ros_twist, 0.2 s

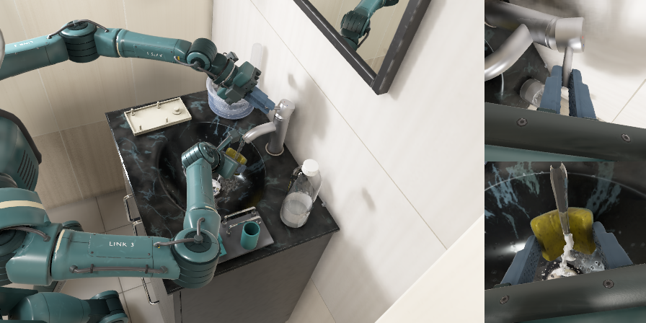R 610 -88 823, 67 22 -71, 31 -95 -1, 63. L 693 -102 1009, 57 -61 -55, 33 -44 84, 10. Base. Camera 138 -679 1758, 41 48 -78, 82 -56 9

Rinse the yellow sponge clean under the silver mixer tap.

right_twist: {linear: {x: 0.014, y: -0.031, z: 0.003}, angular: {x: 0.00, y: 0.00, z: 0.00}}
right_gripper: {position: 0.062}
left_twist: {linear: {x: 0.000, y: 0.000, z: 0.000}, angular: {x: 0.00, y: 0.00, z: 0.00}}
left_gripper: {position: 0.000}
cmd_vel: {linear: {x: 0.000, y: 0.000}, angular: {z: 0.00}}
